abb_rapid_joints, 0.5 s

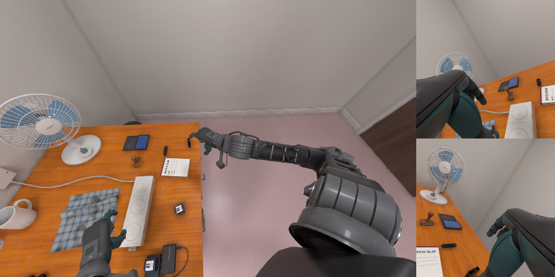R joints -21 55 6 144 15 -58 50, 456 -288 965, 41 6 -91, 91 -4 41, 58, tips 15 -3 124, 15 97 125, 6 43 75, -10 41 66. L joints 31 56 -54 141 11 -61 62, 453 98 963, 36 -22 -91, -87 28 -41, 32, tips 15 -14 124, 15 -80 126, 6 -43 75, -10 -41 66. Torso joints 330. Base. Head -50 54. Camera 207 -56 1484, 37 -45 -81, -77 -64 0
T_ROB_R: MoveAbsJ [-21.0,54.8,5.7,144.0,15.1,-58.2,50.5], vmax, fine, tool0;
T_ROB_R: g_MoveTo 57.8;
T_ROB_R: Set_thumb [15.1,-3.0,124.1];
T_ROB_R: Set_index [14.9,96.5,125.2];
T_ROB_R: Set_middle [6.4,43.1,74.5];
T_ROB_R: Set_ring [-9.9,40.6,65.9];
T_ROB_L: MoveAbsJ [31.2,56.3,-53.5,140.8,11.1,-61.3,62.1], vmax, fine, tool0;
T_ROB_L: g_MoveTo 31.9;
T_ROB_L: Set_thumb [14.8,-14.5,124.3];
T_ROB_L: Set_index [14.9,-79.6,125.7];
T_ROB_L: Set_middle [6.1,-43.2,74.5];
T_ROB_L: Set_ring [-10.1,-40.6,65.8];
Set_torso [329.7];
Set_base [0.0,0.0,0.0];
Set_head [-50.4,54.4];

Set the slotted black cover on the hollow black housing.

T_ROB_R: MoveAbsJ [-21.2,54.7,5.8,144.1,15.0,-58.3,50.5], vmax, fine, tool0;
T_ROB_R: g_MoveTo 58.0;
T_ROB_R: Set_thumb [15.1,-3.4,124.0];
T_ROB_R: Set_index [15.0,97.1,125.1];
T_ROB_R: Set_middle [6.5,43.1,74.6];
T_ROB_R: Set_ring [-9.8,40.7,65.4];
T_ROB_L: MoveAbsJ [31.1,56.4,-53.5,141.0,11.0,-61.3,62.2], vmax, fine, tool0;
T_ROB_L: g_MoveTo 31.7;
T_ROB_L: Set_thumb [14.9,-15.0,124.2];
T_ROB_L: Set_index [14.8,-80.2,125.5];
T_ROB_L: Set_middle [6.1,-43.3,73.7];
T_ROB_L: Set_ring [-10.0,-40.6,65.9];
Set_base [38.4,-41.9,-2.6];
